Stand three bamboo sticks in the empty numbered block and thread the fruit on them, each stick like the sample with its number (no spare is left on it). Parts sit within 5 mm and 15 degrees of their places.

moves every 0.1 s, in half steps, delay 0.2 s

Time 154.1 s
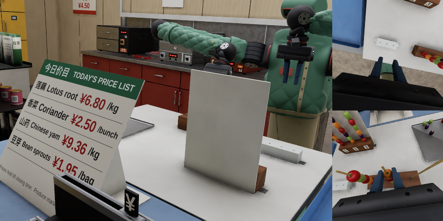C516 R548574576461571441416500555024e495517709 L612551526500600500421500562028e738510521

hold
hold
hold
R513486517
R525472536
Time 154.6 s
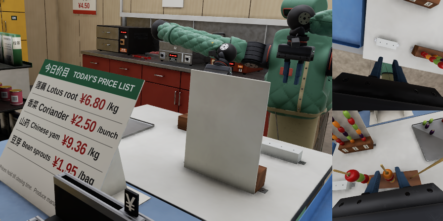C516 R548575576461571441416500555041e495517709 L612551526500600500421500562028e738510521

R524450549
R512432554500502500500e505484543
R484418546500504500500
R455416532500504500495
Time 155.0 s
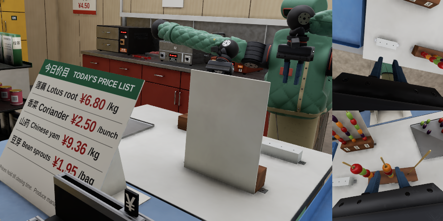C516 R551567584461570441416500555041e496515717 L612551526500600500421500562028e738510521

R427432517500506500500
R407454503502506501500
R401480490502506501500e500518528
R398500483500506500500e500516519
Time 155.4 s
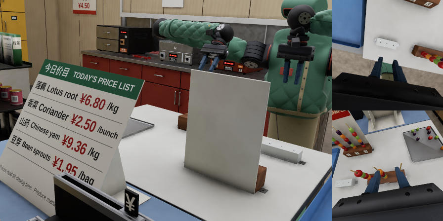C516 R542552590459570442418500558036e496516728 L612551527500600500421500562028e738510521

R400516480499506502500
R405526476499506502500
R409534473
R409542473499504502500
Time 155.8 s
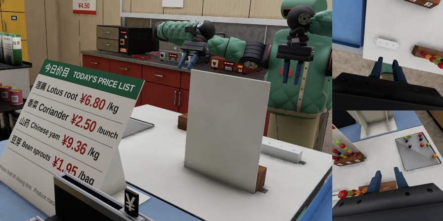C516 R516553586457571444421500561036e496522735 L612551526500600500421500562028e738510521

R409548473499504502500
R411550473500504500500e495506474
R414554472499504502500e494504471
R419554472499504502500e493506468
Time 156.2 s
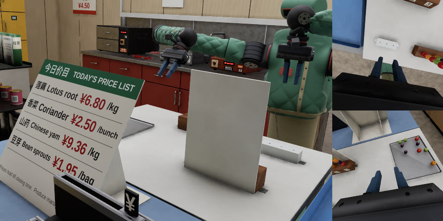C516 R495564579455571446423500564036e496525733 L612551526500600500421500562028e738510521

R419558475
R419560475499504502500
R420562473
R422562474500502500500
